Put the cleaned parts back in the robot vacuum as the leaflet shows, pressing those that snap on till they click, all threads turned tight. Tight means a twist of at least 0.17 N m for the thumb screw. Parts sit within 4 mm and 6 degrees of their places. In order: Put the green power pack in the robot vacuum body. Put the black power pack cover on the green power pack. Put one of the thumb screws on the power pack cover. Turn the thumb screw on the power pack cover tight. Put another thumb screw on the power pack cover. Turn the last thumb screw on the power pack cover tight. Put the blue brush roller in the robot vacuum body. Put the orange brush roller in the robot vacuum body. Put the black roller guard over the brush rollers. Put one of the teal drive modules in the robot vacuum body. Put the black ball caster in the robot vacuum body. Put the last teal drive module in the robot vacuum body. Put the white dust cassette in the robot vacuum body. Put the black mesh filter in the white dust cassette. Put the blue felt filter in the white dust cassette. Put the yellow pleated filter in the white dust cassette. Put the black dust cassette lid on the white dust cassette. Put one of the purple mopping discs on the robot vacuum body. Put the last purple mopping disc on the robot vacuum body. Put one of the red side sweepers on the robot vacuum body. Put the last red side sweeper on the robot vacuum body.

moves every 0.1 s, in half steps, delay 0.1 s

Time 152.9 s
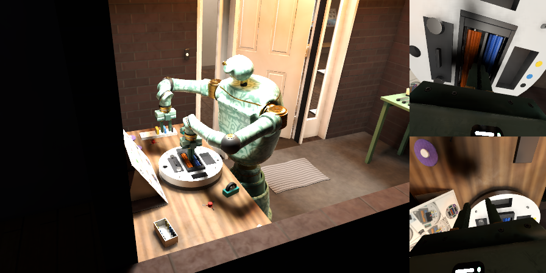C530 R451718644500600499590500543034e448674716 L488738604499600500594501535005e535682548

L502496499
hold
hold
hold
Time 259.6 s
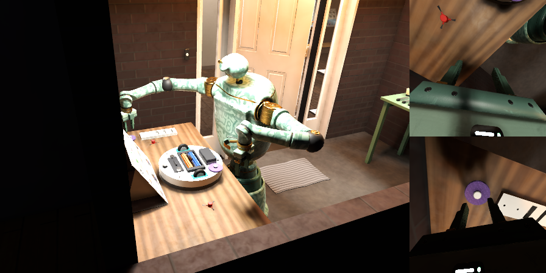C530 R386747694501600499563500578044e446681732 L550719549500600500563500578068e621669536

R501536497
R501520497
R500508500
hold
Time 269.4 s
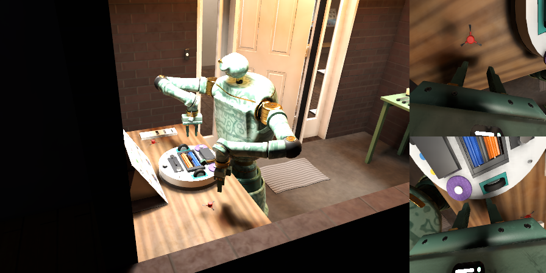C530 R483723644501600500405500470038e441662706 L521740538501600501521499598044e590676530

R388488530501434502500 L457560485499464503500
R388488530501434502500 L478548490499476503500
R395490529501438502500 L492536497498488501500e487508501
R411492526501450502500 L500522500
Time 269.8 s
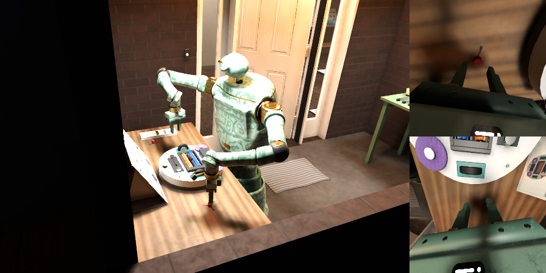C530 R459720650501600500430501429038e443658722 L513751535501600501499499600044e583680531

R432494521501466502500
R463498511501482502500
R488500503
hold
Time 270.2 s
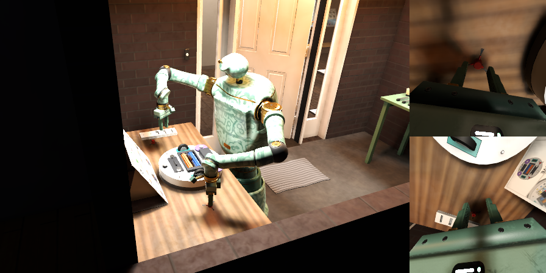C530 R447718653501600500447500415038e444658725 L513753535500600500498500600044e583680530

R500502500501500502500
hold
hold
R502502499 L500514500
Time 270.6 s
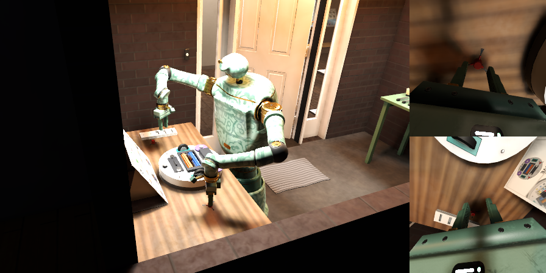C530 R447718653500600500447500415038e444657725 L513753535500600500498500600044e583680530

L498526501
L498530501
L500524500
L503514501
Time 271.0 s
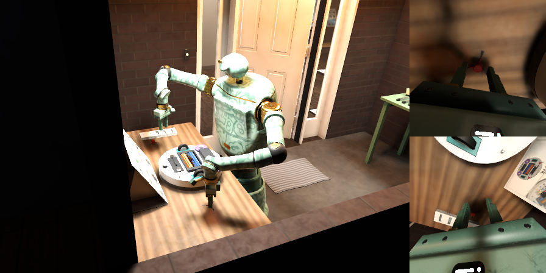C530 R447718653500600500447500415038e444657725 L513757535501600500498500600044e582683531

hold
L500502500
hold
L500502500498500501460
L501502502498500501460
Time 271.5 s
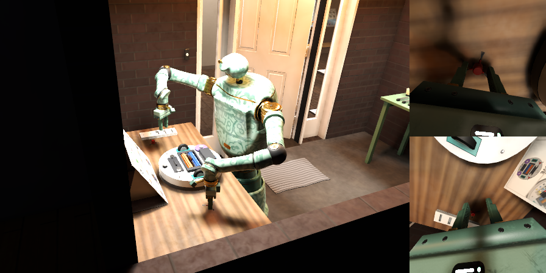C530 R447718653500600500447500415038e444657725 L513758535500600500499500600044e582683531

L501500502501500502460
L501502502501500502479
L500502500500500500500
hold
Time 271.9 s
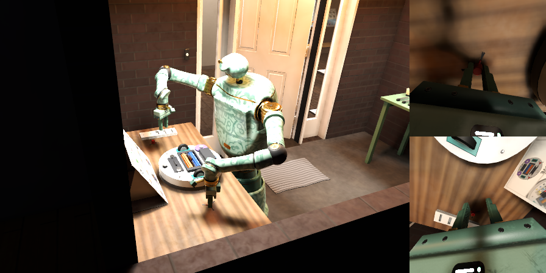C530 R447718653500600500447500415038e444657725 L513758535499600500498500600021e583683531

hold
hold
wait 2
L501486502
L503470501500496500500
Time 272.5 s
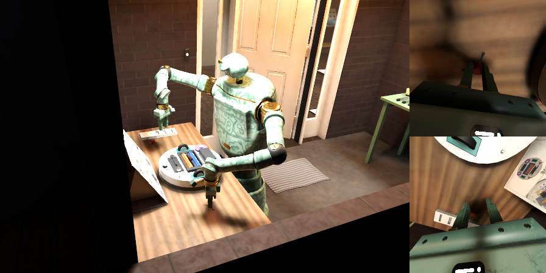C530 R447718653500600500447500415038e444658725 L513758535500600500499500600021e583683531

L502452499500486500500
L500438500500476500500
L498420501500468500500
L495410504502464499500
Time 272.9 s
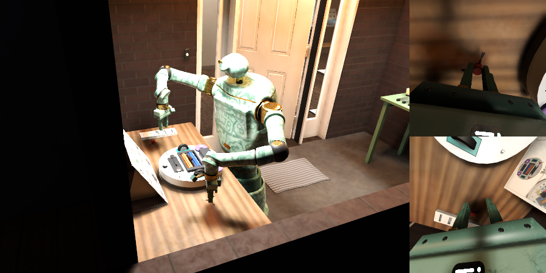C530 R447718653500600500447500415038e444657725 L513746535499600499486500599021e585676530

L475406523502462499500
L450412543499460498500
L427438565499460498500
L413468578500460500500
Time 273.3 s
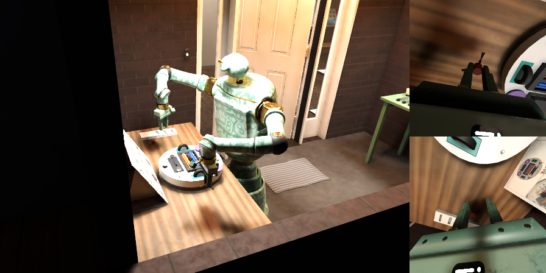C530 R447718653500600500447500415038e444657725 L506727541500600499458501591021e575666531

L407488583500460500500
L405496584501460502500
L409504580501462502500
L418516574501462502500
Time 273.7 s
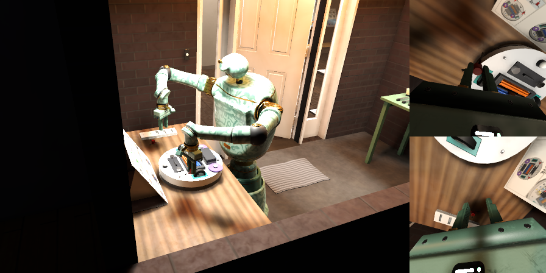C530 R447718653500600500447500415038e444657725 L486724558501600500433501574021e552662541

L442538551499468503500
L469554528499478503500
L489552510501488502500
L499540503501496502500
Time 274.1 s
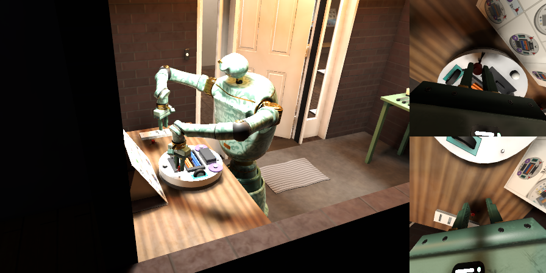C530 R447718653500600500447500415038e444657725 L475732568501600500419501559021e542666547

L503522501
L502510499
hold
hold
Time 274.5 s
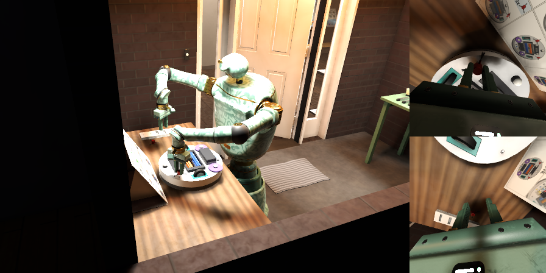C530 R447718653500600500447500415038e444657725 L475736568500600500419500558021e543667546

hold
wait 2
L500506500504496498500
L500510500505492497500
L500512500504492498500
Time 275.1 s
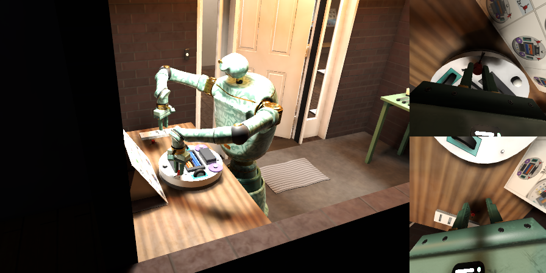C530 R447718653500600500447500415038e444657725 L475737568501600502417500556021e542668547

L501512502
L503514501500500500500
L503516501
L500516500e496502502
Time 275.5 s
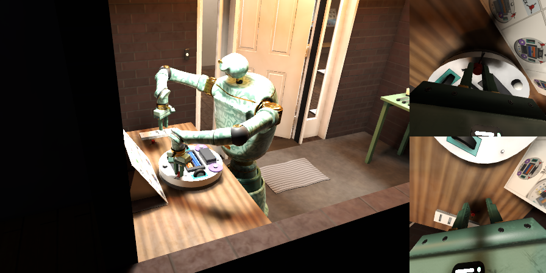C530 R447718653500600500447500415038e444657725 L475739568501600503416500555021e542670547

L500514500e496502502
L500508500e498500501
hold
hold
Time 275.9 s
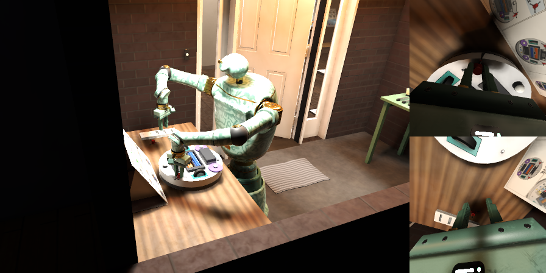C530 R447718653500600500447500415038e444658725 L475741568502600503416500555021e542670547

L502512499
L502518499
L502522499
L502526499
L501526502
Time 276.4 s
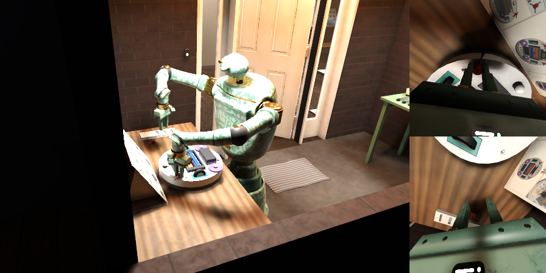C530 R447718653500600500447500415038e444658725 L475741568501600503416500555021e542670547

L500524500
L500512500
L500500500
L501496502
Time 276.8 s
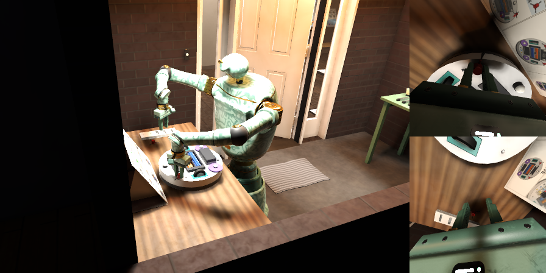C530 R447719653500600500447500415038e444658725 L475741568502600503416500555021e542670547

hold
hold
hold
L501496502500500500515
hold
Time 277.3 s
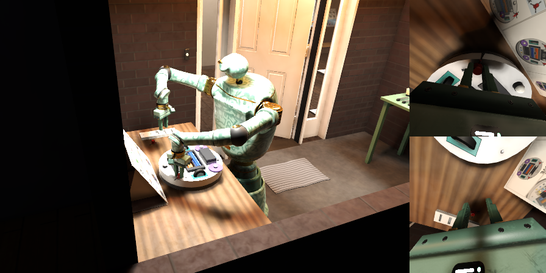C530 R447718653500600500447500415038e444658725 L475741568502600503416500555021e542670547

hold
hold
hold
hold
hold
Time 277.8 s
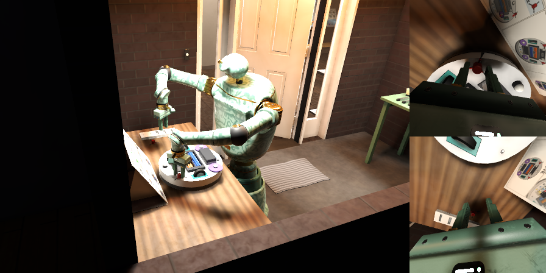C530 R447718653500600500447500415038e444658725 L475740568502600503416500555036e542669547

R490516516500500500506 L502484499
R478532533 L502462499
R465546552 L510440498500504500500
R455558565 L528432494500510500500
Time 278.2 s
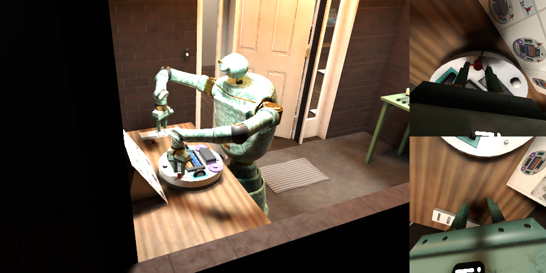C530 R442724659501600500447500415044e446661731 L475733567502600503417500556036e543665546

R449568575 L564442481501526502500
R445570576 L597460470501542502500
R452570571 L614474465500552500500
R457570564 L617480463498556501500
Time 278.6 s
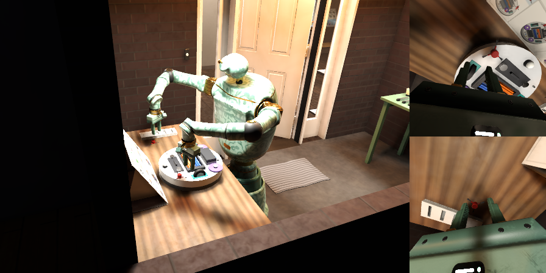C530 R431739674501600500447500415044e450668742 L493723562500600502435498576036e561660536

R466564549 L619486462497556499500
R476558533 L617486463497556499500
R490546516 L600488469499546498500
R498534505 L576492478499532498500
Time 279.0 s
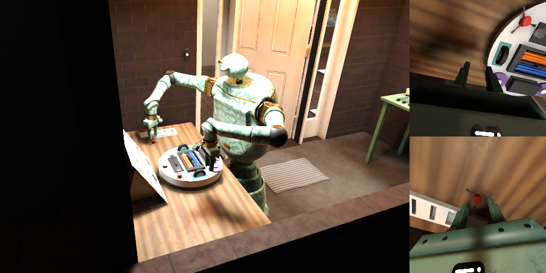C530 R426751682501600500447500415044e452672745 L517719555499600500469500595036e585662530

R500520500 L541498489499516498500
R500508500
hold
R500502500 L502502499
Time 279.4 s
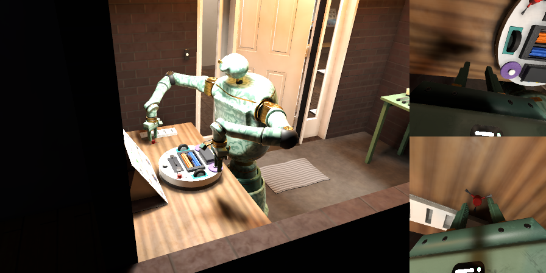C530 R425753682501600500447500415044e451673745 L522719553500600500476500597036e591662530

hold
hold
hold
R501514502
R502524504
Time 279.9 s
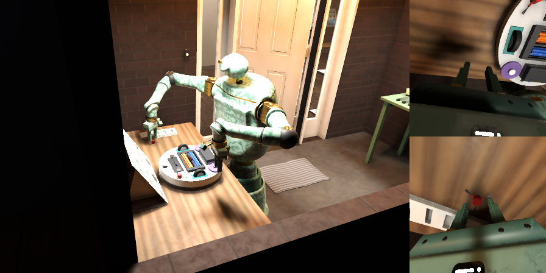C530 R425754682501600500447500415044e451673744 L522718553500600500476500597036e591662530

R502528504
R501524502e497500493
R500514500
hold
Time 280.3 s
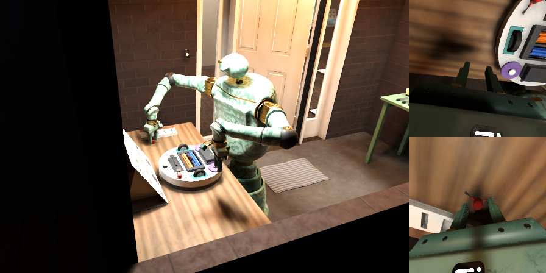C530 R425759682501600500447500415044e451673743 L522718553500600500476500597036e591662530

hold
hold
R501502502501500502460
R501502502501500502460
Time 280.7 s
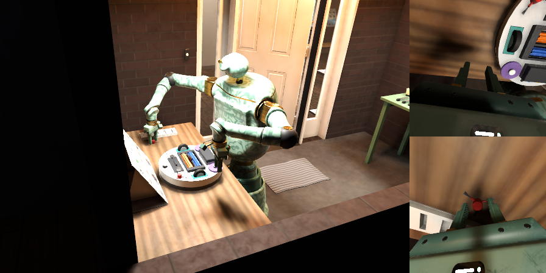C530 R425759682500600500447500415026e451674743 L522719553500600500476500597036e591662530

R500502500500500500474
hold
hold
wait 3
R503488501
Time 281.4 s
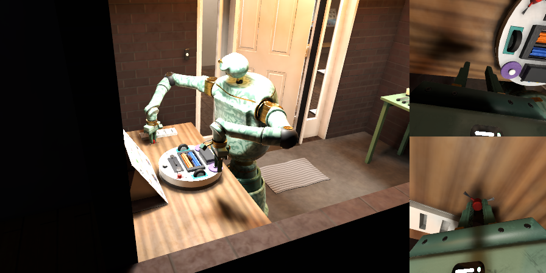C530 R425759682500600500447500415021e451674743 L522718553500600500476500597036e591662530

R503472501
R500454500
R500442500
R503428496500502500500
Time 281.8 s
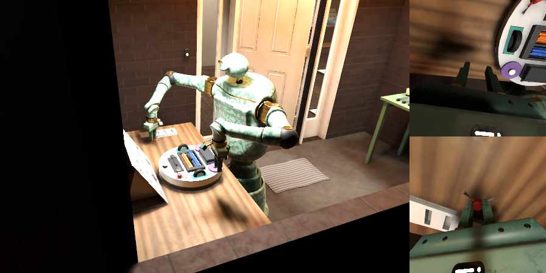C530 R425751682500600500447500415021e452671746 L522718553500600500476500597036e591662530

R507416490500506500500
R517414466500508500500
R529426435502508499500
R544452409502508499500
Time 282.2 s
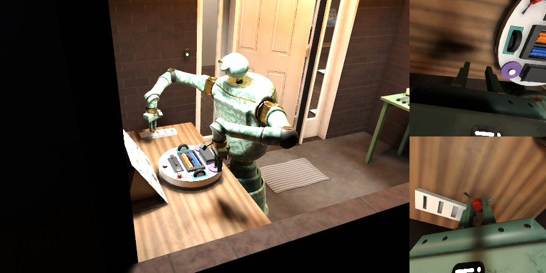C530 R428734677499600500444499417021e451666743 L522718553500600500476500597036e591662530

R550478395499508498500e462478418
R554492389499508498500e463478402
R553496387497508499500e469486402
R555500386497508499500e475498395
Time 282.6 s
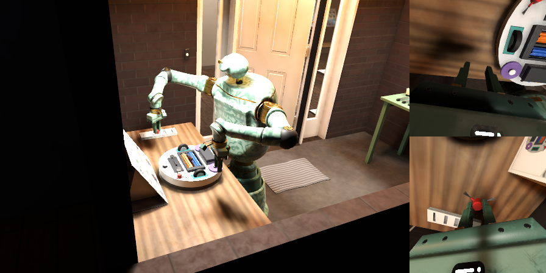C530 R439728655500600501439501421021e443662723 L522718553500600500476500597036e591662530

R554502389498508501500e482504391
R550504395498508501500e491502396
R546510405497508499500
R538522425497508499500
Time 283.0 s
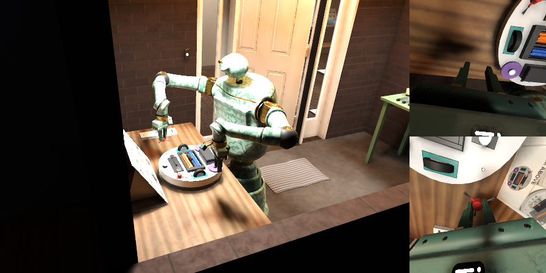C530 R450728632500600501434501425021e441662700 L522718553500600500476500597036e591662530

R526532446498506501500
R512536470
R504532489
R500520500
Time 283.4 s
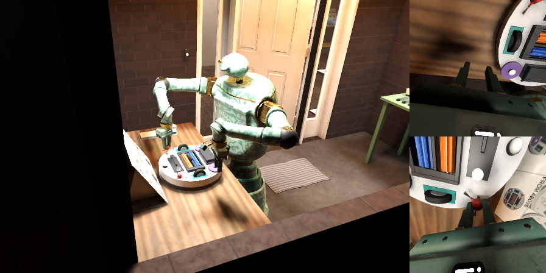C530 R455735622500600501431500427021e442666692 L522719553500600500476500597036e591662530

hold
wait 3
R500502500
hold
hold
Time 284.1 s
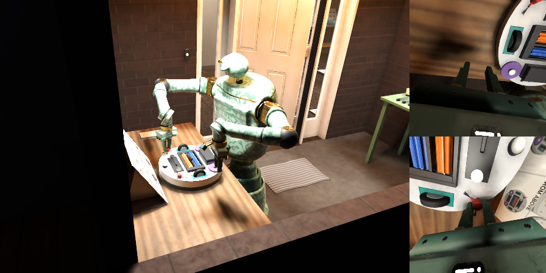C530 R455736622500600500431500427021e442667692 L522719553500600500476500597036e591662530

hold
R500510500499502498500
R500518500501502497500
R500520500
R500520500
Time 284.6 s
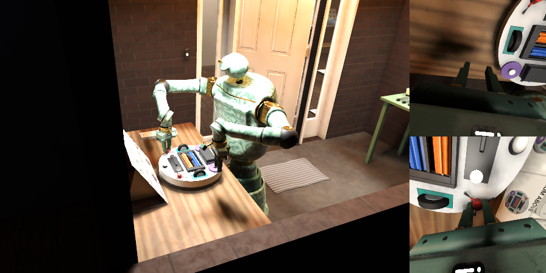C530 R454739622501600501431501428021e442669691 L522719553500600500476500597036e591662530

R500518500
R501514502
R501508502
hold
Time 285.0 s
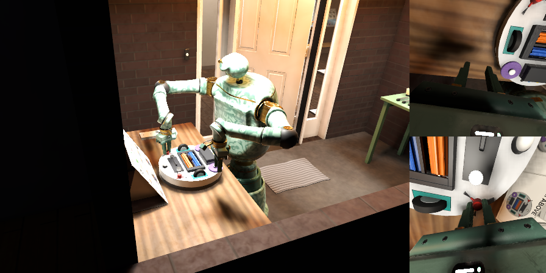C530 R454741622500600500431501428021e442670691 L522718553500600500476500597036e591662530

R501506502500500500500
hold
hold
R501512502
R501518502
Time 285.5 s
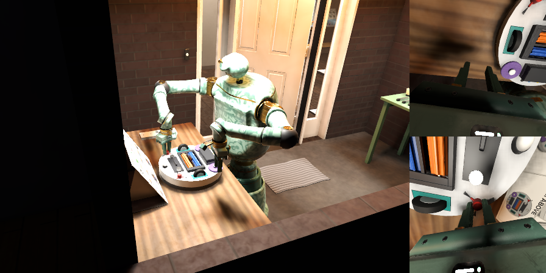C530 R454741622500600500431500428021e442670691 L522718553500600500476500597036e591662530

R501524502
R501528502
hold
R501524502
R501512502
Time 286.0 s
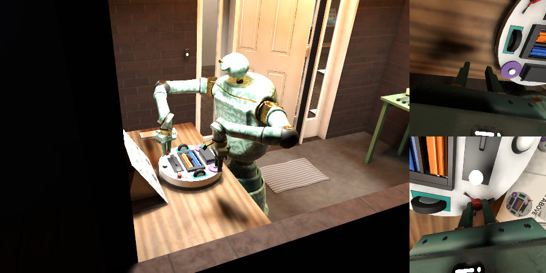C530 R454742622500600500431500428021e442670691 L522718553500600500476500597036e591662530

R503500501
R503496501
hold
hold
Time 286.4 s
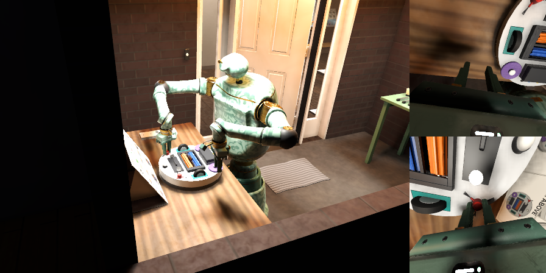C530 R454742622500600500431500428021e442670691 L522719553500600500476500597036e591662530

hold
R502496499502500499515
hold
hold
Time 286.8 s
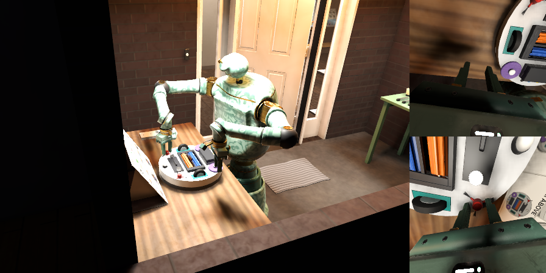C530 R455741622500600501431501428036e442670691 L522718553500600500476500597036e591662530

hold
hold
hold
R501480502
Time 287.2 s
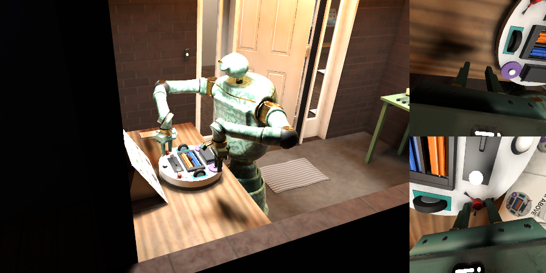C530 R454741622501600501431501428036e442670691 L522718553500600500476500597036e591662530

R500456504
R498432514
R497422530
R490428560500500500500
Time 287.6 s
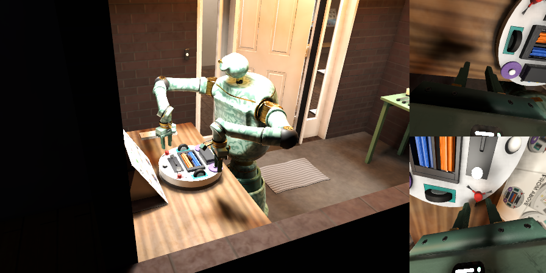C530 R454728625500600501431501428036e442662696 L522718553500600500476500597036e591662530

R486440588
R483450605
R482456608500500500500
R484460607
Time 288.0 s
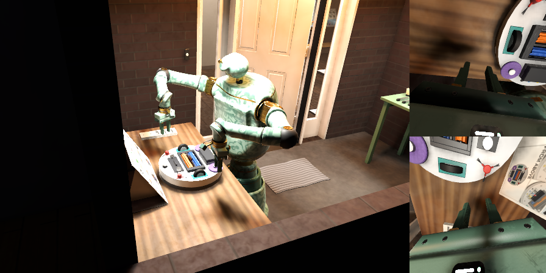C530 R450716645500600499431500428036e443656718 L522718553500600500476500597036e591662530

R485464600
R487472581
R491480557
R495492531
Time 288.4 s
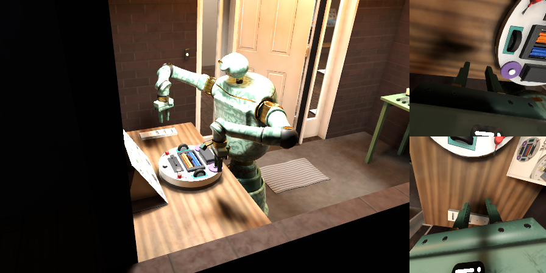C530 R447709662500600499431500428036e448656735 L522718553500600500476500597036e591662530

R499500512
hold
hold
hold
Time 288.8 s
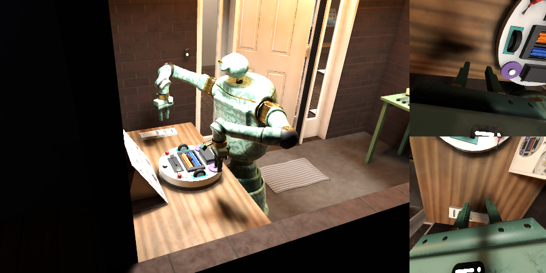C530 R447708664500600500431500428036e449656736 L522718553500600500476500597036e591662530

hold
hold
hold
hold
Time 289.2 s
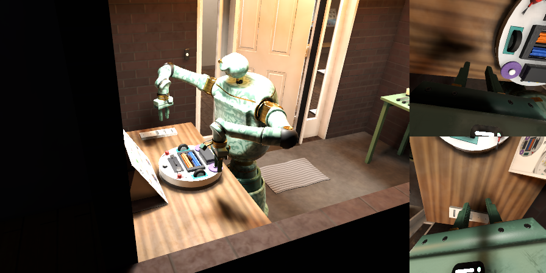C530 R447708664500600500431500428036e449656736 L522718553500600500476500597036e591662530

hold
